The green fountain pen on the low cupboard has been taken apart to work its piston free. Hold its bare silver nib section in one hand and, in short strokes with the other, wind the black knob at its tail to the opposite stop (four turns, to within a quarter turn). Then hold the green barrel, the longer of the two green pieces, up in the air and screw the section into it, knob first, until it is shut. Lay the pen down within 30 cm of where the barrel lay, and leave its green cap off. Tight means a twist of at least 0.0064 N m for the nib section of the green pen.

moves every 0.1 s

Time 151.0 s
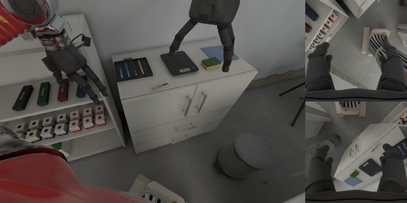C550 R532550335500600500412500547126t518426647i518574647m482574647r482426647e590505279 L444576330500600500588500453126t518574647i518426647m482426647r482574647e372548309

R500499499 L500499499
hold
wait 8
R499499499500499503500 L501499501501500499500t500496500i500504500m500504500r500496500
R499500499500497508500 L503500503502501497500t500493500i500508500m500508500r500492500e498505497
R500504499500495515500 L507501505504502494500t500490500i500510500m500510500r500490500
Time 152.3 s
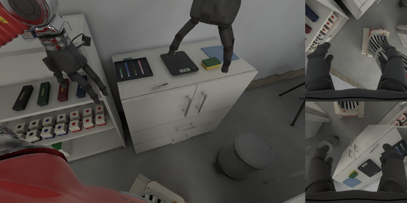C550 R532550335495600500411495545126t518426647i518574647m482574647r482426647e592506279 L445576331502600501588499452123t518570647i518431647m482431647r482569647e372549308

R500507498501493523500 L511503507506503492500t500490500i500510500m500510500r500490500e499514494
R499510497502491531500 L516504511509504489500t500492500i500510500m500510500r500490500e500519493
R499511497503489535500 L519506513510505488500t500494500i500510500m500510500r500490500e502524493
R499513497504489537500 L523508517511506487500t500495500i500511500m500511500r500489500
R499514498506490538500 L527510521512507486500t500494500i500511500m500511500r500489500
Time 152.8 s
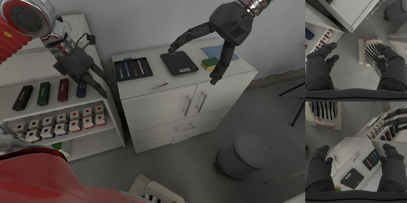C550 R530555334444583499420447530126t518426647i518574647m482574647r482426647e610530273 L454579338521597515583490445094t518557647i518447647m482447647r482553647e372559305

R499514497507491538500e521568479 L530510521513508487500t500493500i500511497m500511497r500489497
R498514497508492537500 L530510520513507488500t500492500i500511493m500511493r500489493
R497514497509493538500 L529510520513507490500t500492500i500511489m500511489r500489489e508521499
R496514497510495537500 L528509519511506492500t500492496i500510487m500510487r500490487e509517503
R497514497509497534500 L528509520509506494500t500491493i500510491m500510491r500490491
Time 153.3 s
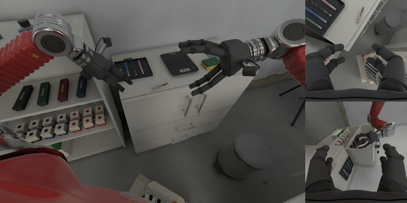C550 R528562333405530497470405509126t518426647i518574647m482574647r482426647e614566262 L470585349542586530573488432062t518544646i518466636m482466636r482534636e375568305

R497511498508499527500 L527509519507506497500t500491489i500510495m500510495r500490495
R497507498505499518500 L525508518504506500500t500491487i500510498m500510498r500490498e517503523
R498503499503499510500 L522506516502505502500t500491491i500510499m500510499r500490499e527517524
R499501499502500506500 L522506517501504504500t500492496i500505500m500505500r500495500e533525525
L525507518500505507500t500493499i500505500m500505500r500495500e543526529
